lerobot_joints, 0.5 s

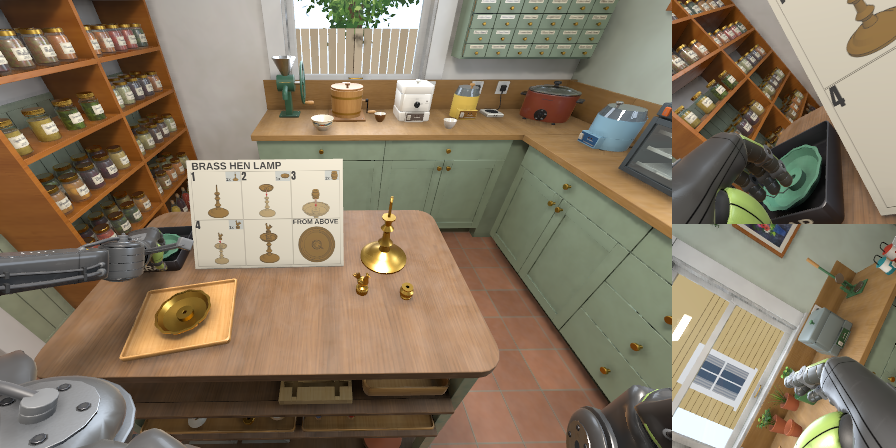R joints 54 -1 -6 138 -63 -100 90, 408 -359 1356, 93 -36 10, -34 -93 -12, 96, tips 15 -12 123, 21 106 124, 4 106 125, -13 107 122, -28 104 102. L joints 54 105 -88 107 12 -46 107, 343 672 941, 20 31 -93, -57 -74 -36, 44, tips 15 -17 124, 21 -77 126, 4 -77 125, -12 -78 122, -28 -79 110. Torso joints 456. Base. Head 27 38. Camera 98 42 1438, 70 36 -61, 45 -89 0
{"right_j1.pos": 54.3, "right_j2.pos": -0.7, "right_j3.pos": -6.0, "right_j4.pos": 138.3, "right_j5.pos": -63.0, "right_j6.pos": -99.5, "right_j7.pos": 90.1, "right_grip.pos": 100, "right_thumb_x.pos": 14.9, "right_thumb_y.pos": -12.0, "right_thumb_z.pos": 123.1, "right_index_x.pos": 21.1, "right_index_y.pos": 105.7, "right_index_z.pos": 124.2, "right_middle_x.pos": 3.9, "right_middle_y.pos": 106.3, "right_middle_z.pos": 125.3, "right_ring_x.pos": -12.5, "right_ring_y.pos": 106.7, "right_ring_z.pos": 121.6, "right_little_x.pos": -28.2, "right_little_y.pos": 104.4, "right_little_z.pos": 102.2, "left_j1.pos": 54.3, "left_j2.pos": 105.0, "left_j3.pos": -88.4, "left_j4.pos": 106.6, "left_j5.pos": 12.4, "left_j6.pos": -46.3, "left_j7.pos": 106.9, "left_grip.pos": 46, "left_thumb_x.pos": 15.3, "left_thumb_y.pos": -17.4, "left_thumb_z.pos": 124.5, "left_index_x.pos": 20.6, "left_index_y.pos": -76.5, "left_index_z.pos": 125.8, "left_middle_x.pos": 4.3, "left_middle_y.pos": -76.9, "left_middle_z.pos": 125.2, "left_ring_x.pos": -12.5, "left_ring_y.pos": -77.5, "left_ring_z.pos": 122.0, "left_little_x.pos": -28.0, "left_little_y.pos": -79.4, "left_little_z.pos": 109.7, "t1.pos": 456.4, "forward.pos": 0.0, "left.pos": 0.0, "turn_left.pos": 0.0, "pan.pos": 27.0, "tilt.pos": 37.7}

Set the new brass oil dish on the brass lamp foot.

{"right_j1.pos": 54.4, "right_j2.pos": -0.7, "right_j3.pos": -6.1, "right_j4.pos": 138.3, "right_j5.pos": -63.1, "right_j6.pos": -99.6, "right_j7.pos": 90.1, "right_grip.pos": 100, "right_thumb_x.pos": 14.9, "right_thumb_y.pos": -12.0, "right_thumb_z.pos": 123.1, "right_index_x.pos": 21.1, "right_index_y.pos": 105.6, "right_index_z.pos": 124.3, "right_middle_x.pos": 3.9, "right_middle_y.pos": 106.3, "right_middle_z.pos": 125.3, "right_ring_x.pos": -12.6, "right_ring_y.pos": 106.7, "right_ring_z.pos": 121.6, "right_little_x.pos": -28.2, "right_little_y.pos": 104.3, "right_little_z.pos": 102.2, "left_j1.pos": 55.3, "left_j2.pos": 107.5, "left_j3.pos": -86.5, "left_j4.pos": 126.4, "left_j5.pos": 25.7, "left_j6.pos": -68.5, "left_j7.pos": 114.7, "left_grip.pos": 46, "left_thumb_x.pos": 15.4, "left_thumb_y.pos": -17.1, "left_thumb_z.pos": 124.5, "left_index_x.pos": 20.6, "left_index_y.pos": -76.5, "left_index_z.pos": 125.8, "left_middle_x.pos": 4.3, "left_middle_y.pos": -76.2, "left_middle_z.pos": 125.3, "left_ring_x.pos": -12.5, "left_ring_y.pos": -77.7, "left_ring_z.pos": 122.0, "left_little_x.pos": -28.0, "left_little_y.pos": -79.6, "left_little_z.pos": 109.7, "t1.pos": 456.4, "forward.pos": -0.1, "left.pos": -0.1, "turn_left.pos": 0.0, "pan.pos": 26.9, "tilt.pos": 37.8}
